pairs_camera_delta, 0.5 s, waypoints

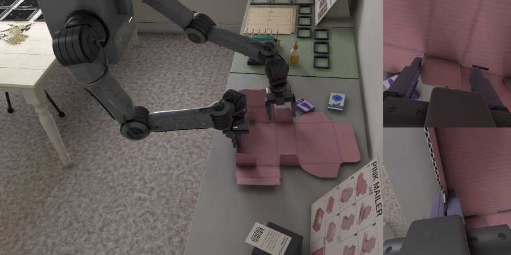R 171 59 1506, 12 72 68, 99 -2 -15, 7. L 359 -52 1584, 24 77 59, -96 12 23, 83. Base. Camera 1131, -10 -72 -68

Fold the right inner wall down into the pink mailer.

R: position x=-2 y=+10 z=+9 rotation rx=+0.0 ry=-0.3 rz=+0.2 grip=-7 | L: position x=-22 y=-14 z=-8 rotation rx=+0.6 ry=-2.7 rz=+3.7 grip=-1 | base forward=+0 left=+0 turn_left=+0.0
